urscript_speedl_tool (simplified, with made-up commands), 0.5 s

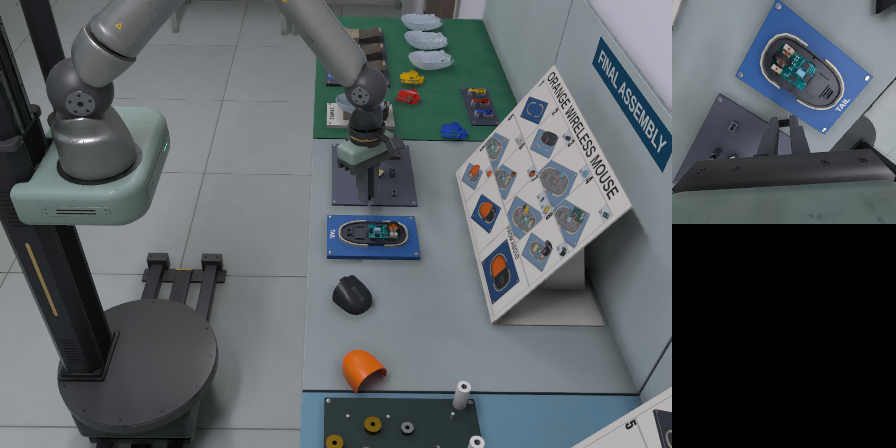R 82 789 987, 7 99 -10, -77 -1 -63, 14. Base. Camera 1648, 2 66 75, 100 -2 0

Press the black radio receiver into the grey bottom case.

speedl(in_tool([0.045, 0.079, 0.005, -0.20, -1.05, -1.08]), a=5)
rq_move(233)
set_base([0.000, 0.000, 0.000])
